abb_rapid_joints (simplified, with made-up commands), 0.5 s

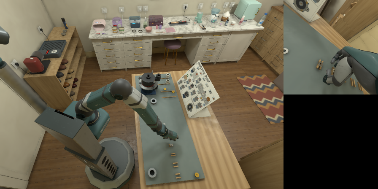R joints 78 42 112 -12 -3, 186 -541 917, -4 -1 -100, 25 -97 0, 14, tips 17 27 107, 17 67 108, 6 44 74. Torso joints 720. Base. Camera -245 -501 1921, 58 24 -78, 37 -93 0
MoveAbsJ [78.2,42.2,112.3,-11.6,-3.5], v10, fine, tool0;
g_MoveTo 13.8;
Set_thumb [17.5,26.6,106.5];
Set_index [17.2,67.2,107.8];
Set_middle [6.4,43.6,74.0];
Set_torso [720.4];
Set_base [0.0,0.0,0.0];

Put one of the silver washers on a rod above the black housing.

MoveAbsJ [67.1,40.4,117.0,-14.3,-0.5], v300, fine, tool0;
Set_thumb [16.6,26.9,106.6];
Set_index [17.0,67.2,107.7];
Set_middle [6.3,43.6,74.1];
